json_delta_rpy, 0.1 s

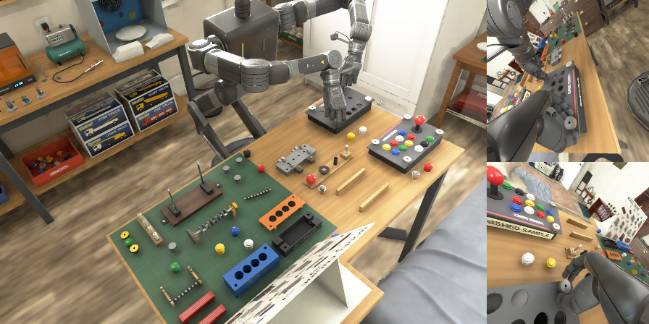R 542 23 864, 0 0 -100, 83 -56 0, 29, tips 15 24 125, 24 68 126, 6 69 125, -10 40 66, -22 40 59. L 416 218 863, 0 0 -100, -36 93 0, 30, tips 15 -24 124, 24 -69 126, 6 -69 125, -10 -41 66, -22 -39 59. Base. Camera 1192 -866 1735, -59 40 -70, 63 77 -10

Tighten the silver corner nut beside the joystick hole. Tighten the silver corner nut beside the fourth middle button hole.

{"right": {"rotation": {"roll": -0.1, "pitch": 0.0, "yaw": 8.1}}, "left": {"position": {"x": 0.1, "y": 0.3, "z": -0.2}, "rotation": {"roll": -0.2, "pitch": -0.2, "yaw": 8.0}}}
